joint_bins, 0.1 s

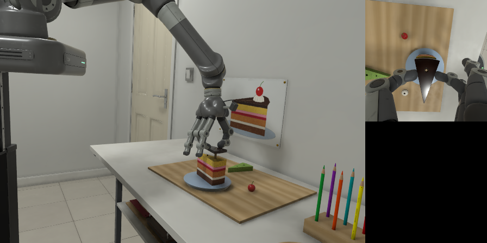R joints -52 64 -42 100 40 41 122, 594 142 144, 8 -16 -98, -84 -54 2, 38, tips 0 -31 159, 30 95 176, 0 30 160, -30 97 176. Torso joints 942. Base. Camera 403 -747 365, 8 99 -15, 100 -8 6

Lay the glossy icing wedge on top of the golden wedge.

128 129 129 128 129 127 128 38 128 128 128 128 128 128 128 128 128 128 128 128 128 128 128 128
